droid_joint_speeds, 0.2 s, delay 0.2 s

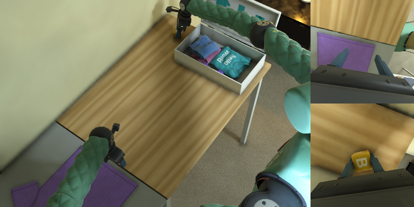R joints 68 33 -79 27 94 -62 -48, 1031 -569 27, 21 16 -97, 60 -80 0, 45. L joints 99 53 -121 114 90 -57 -28, 688 242 181, 1 -18 -98, -100 -7 0, 79. Torso joints 795. Base. Camera 0 697 1670, 41 -41 -81, -75 -66 -4

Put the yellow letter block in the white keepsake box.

[0.04, 0.12, -0.01, 0.24, -0.05, -0.04, 0.14, 0.65, 0.00, 0.00, 0.00, 0.00, 0.00, 0.00, 0.00, 0.28, 0.000, 0.000, 0.000, 0.00]
